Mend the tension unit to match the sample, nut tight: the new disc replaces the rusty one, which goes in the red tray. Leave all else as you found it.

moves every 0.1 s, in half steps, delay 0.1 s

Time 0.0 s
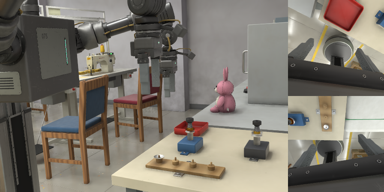C510 R503537452500600500476500403110e450455421 L522558552500600500476500403110e513480610

hold
B501500506
B503500521
L500500502 B505500539
R505500505 L503502506 B506500552
L503502508 B506500555
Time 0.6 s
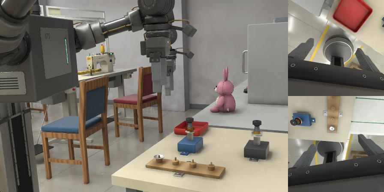C510 R511537461500600500484500401110e459455424 L522558562500600500484500401110e510480617

B506500548
B505500533
B502500514
R497500492 L499498492
hold
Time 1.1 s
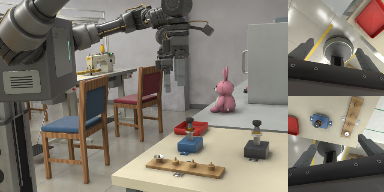C510 R523537477500600500497500400110e479455436 L521558579500600500497500400110e500480635

hold
hold
hold
hold
hold
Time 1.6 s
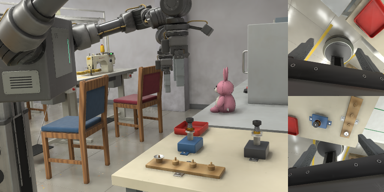C510 R523537477500600500497500400110e478455435 L521558578500600500496500400110e500480634

R503502510500500500460 L495500507
R511508525500498500460 L488500520e490486519
R522518546500494500460 L476500539e482482538
R528528563500492500460 L466500554e479502559
R531548571500492500460 L460500571e473516576
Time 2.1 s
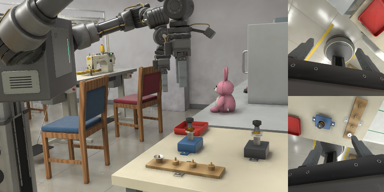C510 R526540483500600500499500400070e481456440 L518558584500600500496500400110e498478638

R530564569500490500500 L457500580e463510583
R524576552500490498500 L457500576e461502575
R516576530500492498500 L459500563e463500563
R508560513502494498500 L471498542
R502540504502496500500 L481498526
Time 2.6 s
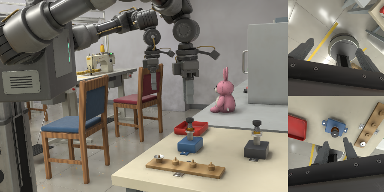C510 R532557496500600499507499400037e491466453 L507558602500600500496500400110e490480657

R500518498 L491500511
hold
L500500500
hold
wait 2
R500508502
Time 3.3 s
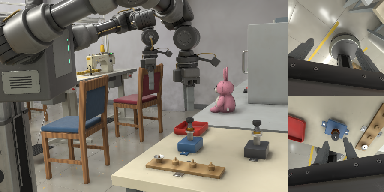C510 R532561496500600500508500400037e493470453 L506558604500600500496500400110e487480660

R500520502
R500534502498498500500
R502544500500496500500
R500540500
R500526500
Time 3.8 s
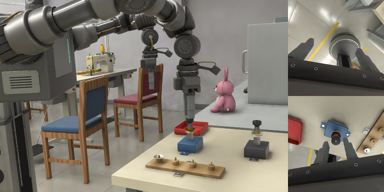C510 R532568497500600500510500400037e495474454 L506558604500600500496500400110e487480660

R500512500
hold
hold
R498500500500500500463
hold
hold
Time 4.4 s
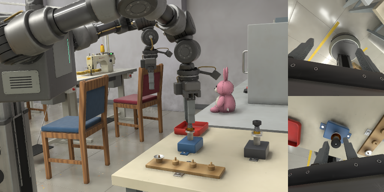C510 R532571497500600500510500400037e495477453 L506558604500600500496500400110e487480660

hold
R500498500500492500500
R500500500500452500500e497484510
R500500500500410500500
R500500500500388498500
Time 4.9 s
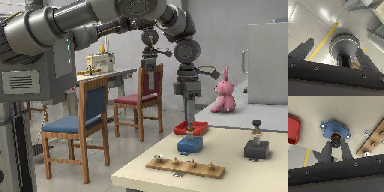C510 R532571497500600500523500403024e495475454 L506558604500600500496500400110e487480660

R500500502500384498500e499490506 L500500500
R500500502500384500500
R500500502500384500500e500498504
R500500502500384500500
R498500502500384500500e502506498
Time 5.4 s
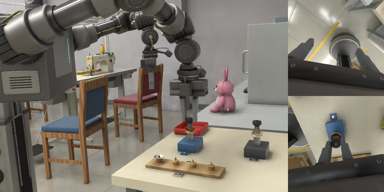C510 R532571496500600500595500469024e495472456 L506558604500600500496500400110e487480660

R498500502500384500500
R498500502500382500500e500502496
R498500502500382500500
R498500502500384500500e500502498
R498500502500384500500
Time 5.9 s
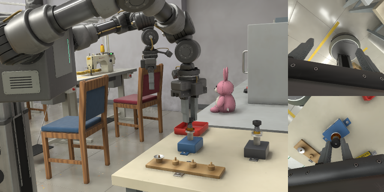C510 R533571497500600500575500566024e495472456 L506558604500600500496500400110e487480660

R496500502500384500500e500502496
R496500500500384500500
R496500500500382500500e502506496
R496500500500382502500
R496500500500384502500e502506498
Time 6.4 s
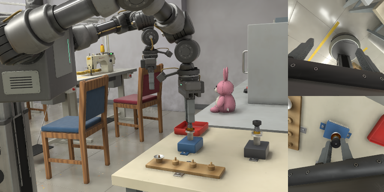C510 R533571497501600500480501598024e495472456 L506558604500600500496500400110e487480660

R496500500500384500500
R498500500500384500500e500502498
R498500498500382500500
R498500498500384500500e502504498
R498500498498384500500
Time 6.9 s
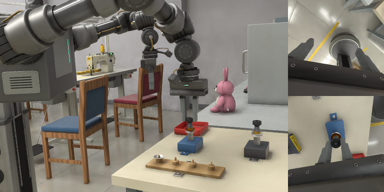C510 R532571497501600500405500532024e494471456 L506558604500600500496500400110e487480660

R498500498498384500500e502504500
R498500498498384500500
R500500498500392500500
R500500498500430500500
R500500498498472500500
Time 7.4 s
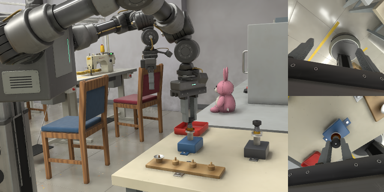C510 R532571497500600500424500435024e494470457 L506558604500600500496500400110e487480660

hold
R500500498500500500500
hold
hold
R500500498500500500510
R500500498500500500508
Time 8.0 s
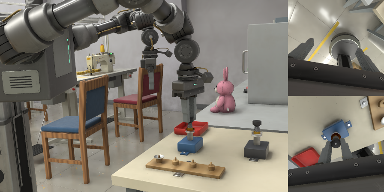C510 R532571497500600500432500426024e494470457 L506558604500600500496500400110e487480660

hold
hold
R500500502500526500500
R500500502500570500500
R500500500500604500500
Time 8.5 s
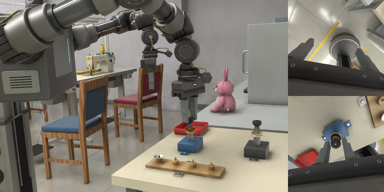C510 R532571497500600500423500436032e494470457 L506558604500600500496500400110e488480660

R500500498500614500500
R500500500500616500500
R500500500500616500500
R500500500500616500500
R500500500500616500500
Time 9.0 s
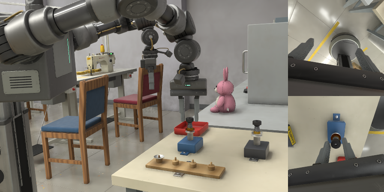C510 R532571497500600500405500532032e495477454 L506558604500600500496500400110e487480660

R500500500500616500500
R500500500500618500500e500502500
R500500500500616500500
R500498502500618500500e500498502
R498500502500616500500e500500502
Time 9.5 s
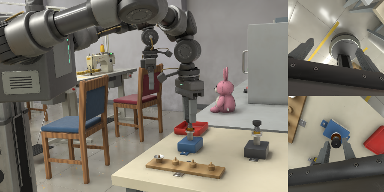C510 R532571497500600500480500598032e496480452 L506558604500600500496500400110e487480660

R500500500500616500500
R500500500500616500500e500498502
R500500498500618500500
R500500500498616500500e501496506
R498502500500618500500e500500502
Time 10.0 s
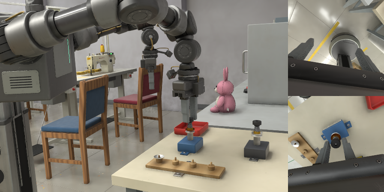C510 R532571497500600500575500566032e496481452 L506558604500600500496500400110e487480660

R500498500500616500500e498492502
R500498500500616500500e500500500
R500500500500616500500e500500500
R498502500500616500500e500500500
R500500500500616500500
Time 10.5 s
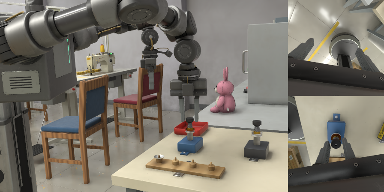C510 R532571497500600500595500469032e496480452 L506558604500600500496500400110e487480660

R500498500500618500500e500500500
R500500498500592500500
R500500500500548500500
hold
hold
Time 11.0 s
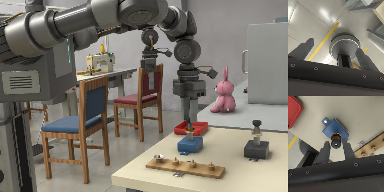C510 R532571497500600500550500413032e496481452 L506558604500600500496500400110e487480660

hold
R500498500500500500468
hold
hold
R498500500
hold
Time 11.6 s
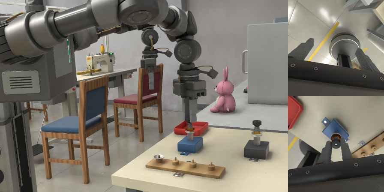C510 R532571497500600500549500413023e496481452 L506558604500600500496500400110e487480660

hold
R498500500500474500500e498490504
R498500500500430500500
R498500500500398500500
R498500500500386500500e495474509
R500500500500382500500
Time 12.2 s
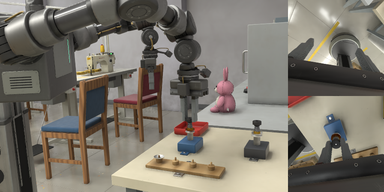C510 R532571497500600500586500449023e496479453 L506558604500600500496500400110e487480660

R500500500500384500500
R500500500500384500500
R500500500500382500500
R500500500500382500500
R500500500500382500500e498494500
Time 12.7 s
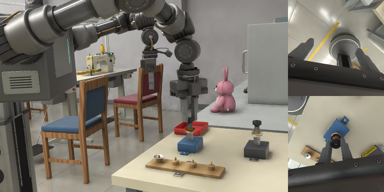C510 R532571497500600500587500550023e495473456 L506558604500600500496500400110e487480660

R500500500500384500500e500502496
R500500500500386500500e500502496
R500500500500382500500e500500498
R500500500500382500500
R500500500500384500500e500500498
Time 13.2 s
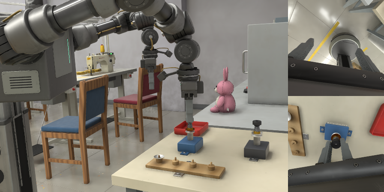C510 R532571497500600500501500600023e495472456 L506558604500600500496500400110e487480660

R500500500500384500500e500502498
R500500500500382500500e500502498
R500500500500384500500e500500500
R500500500500382500500e500500500
R500500500500384500500e500500502
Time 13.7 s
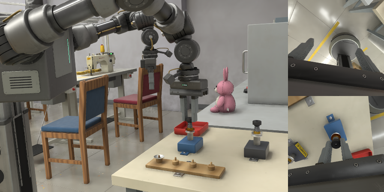C510 R532571497500600500414500551023e494472456 L506558604500600500496500400110e487480660

R500500500500384500500e500500502
R500500500500384500500e502504498
R500500500500382500500
R500500500500384500500
R498500500498410500500
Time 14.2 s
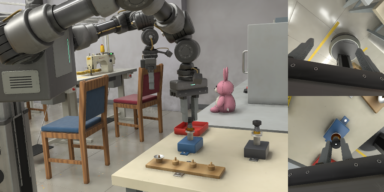C510 R532570497500600500413500451023e494471456 L506558604500600500496500400110e487480660

R498500500498452500500
hold
hold
hold
R498500500500500500510
R498500500500500500508
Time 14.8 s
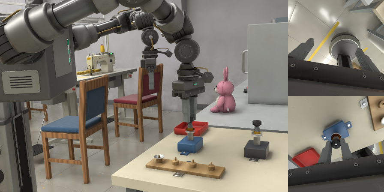C510 R532570497501600500432500426023e494469458 L506558604500600500496500400110e487480660

hold
hold
R500500500500526500500
R502500500500570500500
R500500500500604500500
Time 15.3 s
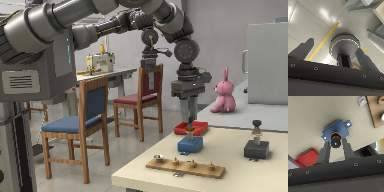C510 R532570497501600500423500436031e494470457 L506558604500600500496500400110e487480660

R500500500500614500500
R500500500500616500500
R500500500500616500500
R500500500500616500500
R500500500500616500500
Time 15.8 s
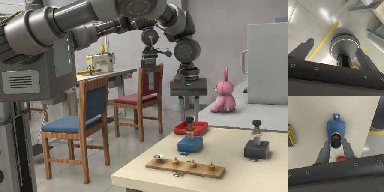C510 R532571497500600500405500532031e495476454 L506558604500600500496500400110e487480660

R500500500500616500500
R500500500500618500500e501512494
R498500500500618500500e500502498
R500498500500616498500e498494500
R500498500500616498500e498494500
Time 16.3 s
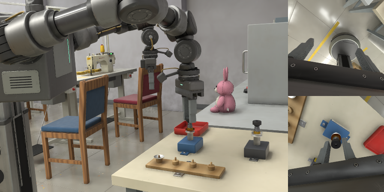C510 R532571497500600500480500598031e496480452 L506558604500600500496500400110e487480660

R500500500500616500500
R498500500500618502500e500500500
R500502500500618500500
R500500500500616500500e500498502
R498500500500616500500e500500500
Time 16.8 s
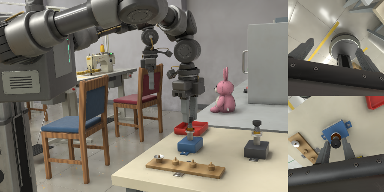C510 R532571497500600500575500566031e496480452 L506558604500600500496500400110e487480660

R500498500500618500500e498492502
R500500500500618500500e500500500
R500500500500616500500e500500500
R500500500500616500500e500500500
R500500500500616500500
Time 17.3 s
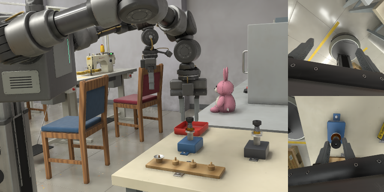C510 R532571497500600500595500469031e496480452 L506558604500600500496500400110e487480660

R500500500500616500500e500500500
R500500498500618500500
R500498500500616500500e500502498
R498500500500592500500
R500498500500548500500
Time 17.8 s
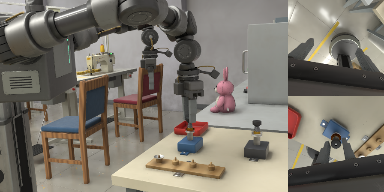C510 R532571497500600500522500403031e496481452 L506558604500600500496500400110e487480660

hold
hold
hold
R500500500500500500469
hold
hold
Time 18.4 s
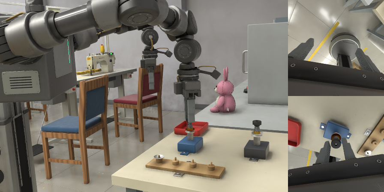C510 R532570497500600500510500401031e496482452 L506558604500600500496500400110e487480660

hold
hold
hold
R498500500500474500500e498488502
R498500500500430500500
R498500500500396500500
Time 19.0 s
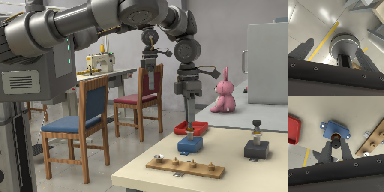C510 R532570497500600500523500403024e496481452 L506558604500600500496500400110e487480660

R498500500500386500500e495476509
R498500500500384500500
R500500500500382500500
R500500500500384500500e495476513
R500500500500384500500
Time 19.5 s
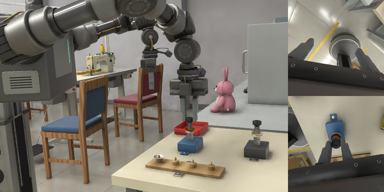C510 R532570497500600500595500469024e495476454 L506558604500600500496500400110e487480660

R500500500500382500500
R500500500500382500500e498492504
R500500500500384500500e502504498
R500500500500384500500
R500500500500384500500e502506500
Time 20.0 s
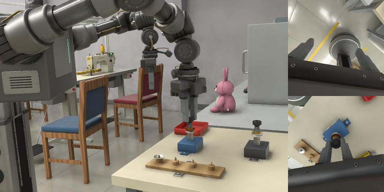C510 R532570497500600500575500566024e495472456 L506558604500600500496500400110e487480660

R500500500500382500500
R500500500500384500500e500502500
R500500500500382500500
R500500500500382500500e502504500
R500500500498384500500
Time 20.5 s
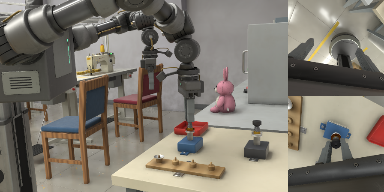C510 R532570497500600500480500598024e494472456 L506558604500600500496500400110e487480660

R500500500500384500500e502504500
R500500500500384500500
R500500500500384500500e500502500
R500500500500384500500
R500500500500382500500e502506498
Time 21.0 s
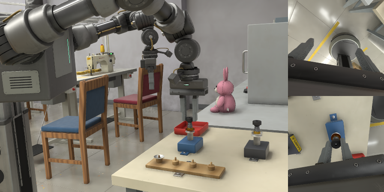C510 R532570497500600500405500532024e494472456 L506558604500600500496500400110e487480660

R500500500500384500500
R500500500500384500500e500502498
R500500500500384500500
R500500500500410500500
R498500500500454500500
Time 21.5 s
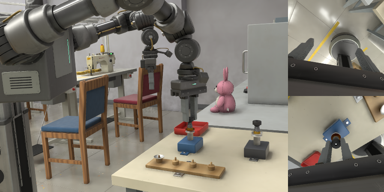C510 R532570497500600500424500435024e494471456 L506558604500600500496500400110e487480660

R498500500500486500500
hold
hold
R498500500500500500510
R498500500500500500508
hold
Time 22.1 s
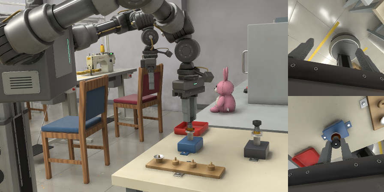C510 R532570497500600500432500427028e494470457 L506558604500600500496500400110e487480660

hold
R502500500500508500500
R502500500500546500500
R500500500500588500500
R498500500500612500500
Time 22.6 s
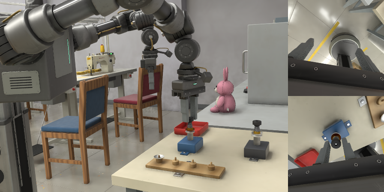C510 R532570497500600500423500436032e494471457 L506558604500600500496500400110e487480660

R500500500500616500500
R500500500500616500500
R500500500500616498500
R500500500500616498500
R500500500500618500500
